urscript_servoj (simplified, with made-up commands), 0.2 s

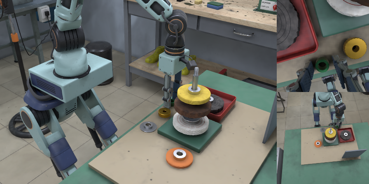R joints 22 24 41 114 -20 49 31, 449 94 39, 0 0 -100, -1 -100 0, 43. Torso joints 289. Base. Camera 922 -691 630, -53 67 -53, 78 62 0
servoj([0.3775, 0.4135, 0.7118, 1.9903, -0.3493, 0.8576, 0.5326])
rq_move(176)
set_torso([0.289])
set_base([0.000, 0.000, 0.0000])

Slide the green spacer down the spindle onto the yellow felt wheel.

rq_move(250)
